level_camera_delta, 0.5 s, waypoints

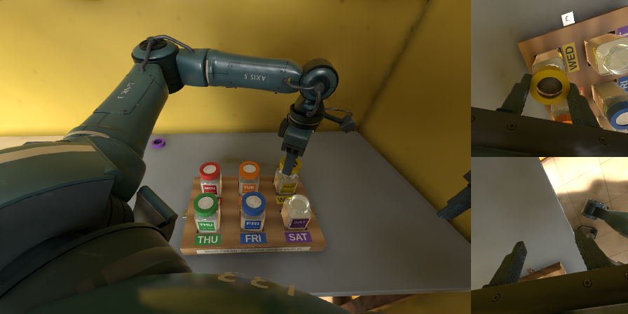R 368 278 129, 0 100 -1, -22 -1 -97, 70. L 143 312 334, -2 100 1, -48 0 -88, 51. Base. Head 40 41. Camera 445, 0 66 75, 100 0 0

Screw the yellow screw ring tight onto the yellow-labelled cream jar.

R500500500 L501479500500589501490 B500500500
